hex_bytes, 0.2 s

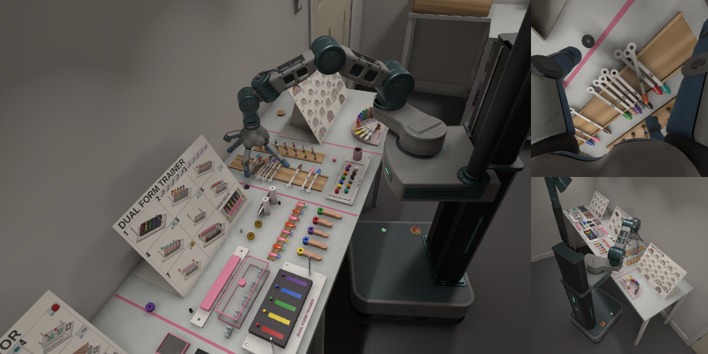R -118 870 1033, 0 100 0, 46 0 89, 141, tips 0 -80 158, 124 0 138, 0 80 157, -124 0 138. Base. Camera 1721, -7 68 73, 99 10 0

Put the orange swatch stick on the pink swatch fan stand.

8747588BD7F67EE9421F1800800800800800800800800800800800800800800800
